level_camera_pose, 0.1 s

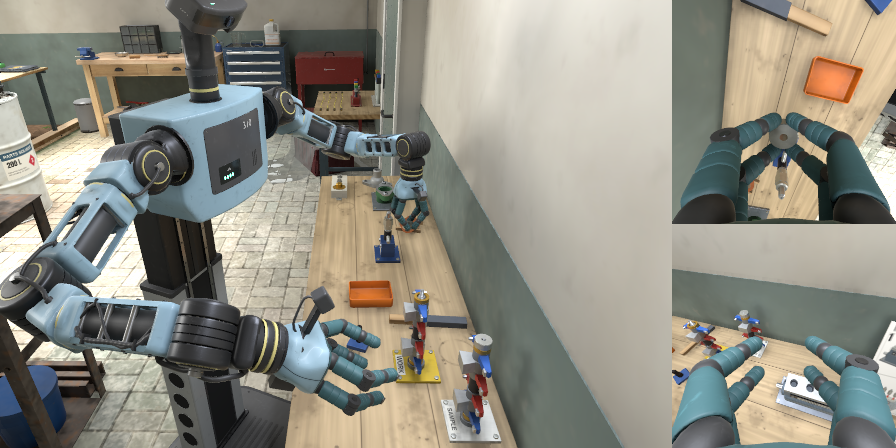R 41 441 441, 85 47 23, 26 -1 -96, 43, tips 19 -30 131, 19 30 131, -19 30 131, -19 -30 131. L 192 594 1135, 0 100 -2, -97 0 -23, 3, tips 19 9 130, 19 -10 130, -19 -10 130, -19 9 131. Base. Camera 800, -1 46 89, 100 1 0
R510610360585547523526499404043t500500500i500500500m500500500r500500500 L548648534500600498403500477003t500500500i500500500m500500500r500500500 B500500500

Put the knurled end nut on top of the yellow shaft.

R510610360585547523527499404044 L545646514500600499412499453000t499492496i501516492m501511496r501488495
